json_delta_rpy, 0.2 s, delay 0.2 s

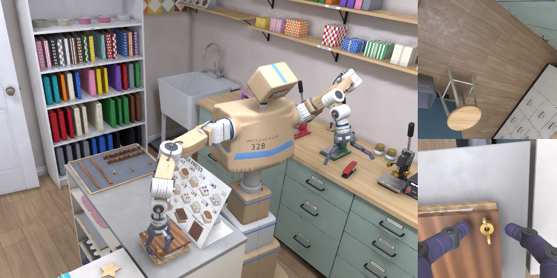R 305 -667 938, 0 0 -100, 4 -100 0, 41, tips 0 -29 146, 0 29 147. L 419 205 1193, 42 7 -91, 68 63 36, 126, tips 0 101 127, 0 -100 130. Base. Camera 1305 -1050 2031, -76 44 -48, 48 88 5

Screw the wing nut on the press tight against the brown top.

{"right": {"position": {"x": 0.0, "y": 0.0, "z": 0.3}, "rotation": {"roll": 0.0, "pitch": 0.0, "yaw": 25.5}}}
